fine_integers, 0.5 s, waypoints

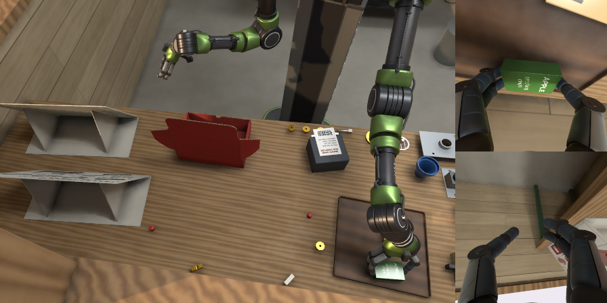R 328 -564 83, 31 -50 -81, 86 51 1, 39, tips 0 -29 146, 12 28 147, -12 28 146. L 734 461 32, 35 13 -93, -35 94 0, 77, tips 0 46 145, 12 -48 147, -12 -48 147. Base. Camera 1082 138 1057, -44 -25 -86, -42 91 -4
32807,-56389,8307,12739,22256,-3955,3928,0,-2868,14553,1152,2783,14666,-1151,2756,14646,73378,46121,3224,-4850,27225,963,7690,0,4603,14504,1152,-4794,14652,-1152,-4802,14653,0,0,0

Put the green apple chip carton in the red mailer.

32803,-56381,8313,12739,22257,-3953,3882,0,-2859,14546,1151,2801,14659,-1152,2762,14641,72342,44353,11268,-4220,27296,856,6220,0,1975,14127,1152,-2429,14456,-1152,-2436,14455,1,-11,-2
